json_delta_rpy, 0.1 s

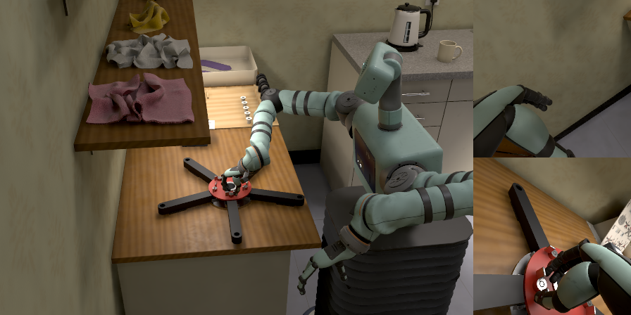R 488 -218 64, 0 0 -100, 74 -67 0, 21, tips 13 22 105, 20 56 105, 5 57 105. L 361 470 311, 0 0 -100, -98 -18 0, 81, tips 13 10 103, 18 -89 104, 3 -90 105. Base. Camera 629 1224 1123, -9 -84 -54, -99 11 0

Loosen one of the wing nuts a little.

{"right": {"position": {"x": 0.3, "y": -0.1, "z": -0.5}, "rotation": {"roll": 0.0, "pitch": 0.1, "yaw": 5.1}, "grip": 0.26}}
